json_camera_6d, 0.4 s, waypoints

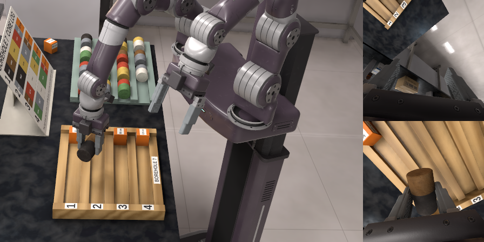R -274 77 1735, -12 80 59, 94 29 -19, 47. L -28 -7 1354, -39 87 29, 70 49 -53, 94. Base. Camera 2080, 13 -80 -58
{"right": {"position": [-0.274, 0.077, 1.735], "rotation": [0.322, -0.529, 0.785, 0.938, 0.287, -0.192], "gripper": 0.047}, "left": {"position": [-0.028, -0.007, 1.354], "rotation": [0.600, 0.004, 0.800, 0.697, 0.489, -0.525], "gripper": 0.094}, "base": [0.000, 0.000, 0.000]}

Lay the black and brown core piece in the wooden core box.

{"right": {"position": [-0.309, 0.156, 1.651], "rotation": [-0.100, -0.591, 0.801, 0.986, 0.047, 0.158], "gripper": 0.033}, "left": {"position": [-0.027, -0.007, 1.354], "rotation": [0.600, 0.004, 0.800, 0.696, 0.490, -0.524], "gripper": 0.094}, "base": [0.000, 0.000, 0.000]}
